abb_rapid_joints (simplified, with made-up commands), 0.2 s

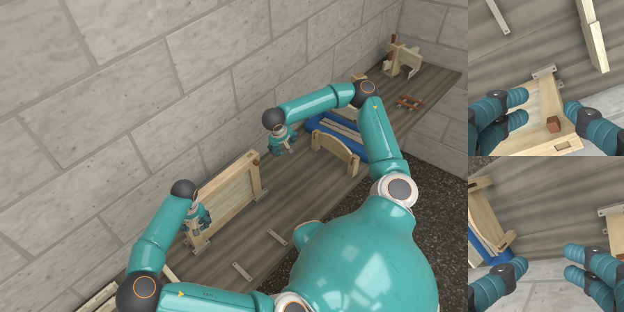R joints 118 66 -84 110 98 -106 -6, 440 -239 345, 16 -38 -91, 35 88 -31, 32, tips 0 -25 145, 12 24 147, -12 24 146. L joints 130 73 -107 113 -71 71 123, 454 200 307, 20 -1 -98, 44 89 8, 32, tips 0 25 146, 12 -24 146, -12 -24 147. Torso joints 477. Base. Camera -148 396 1219, 58 -39 -72, -67 -73 -14
T_ROB_R: MoveAbsJ [117.9,66.2,-84.3,110.3,97.6,-105.5,-5.8], v10, fine, tool0;
T_ROB_R: g_MoveTo 32.5;
T_ROB_R: Set_thumb [0.0,-25.5,145.4];
T_ROB_R: Set_index [11.5,23.9,146.6];
T_ROB_R: Set_middle [-11.5,24.3,146.5];
T_ROB_L: MoveAbsJ [130.2,72.7,-106.7,112.5,-71.3,71.2,122.6], v10, fine, tool0;
T_ROB_L: g_MoveTo 32.0;
T_ROB_L: Set_thumb [0.0,25.1,145.6];
T_ROB_L: Set_index [11.5,-24.0,146.4];
T_ROB_L: Set_middle [-11.5,-23.9,146.7];
Set_torso [477.0];
Set_base [0.0,0.0,0.0];

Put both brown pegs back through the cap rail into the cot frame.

Stop;
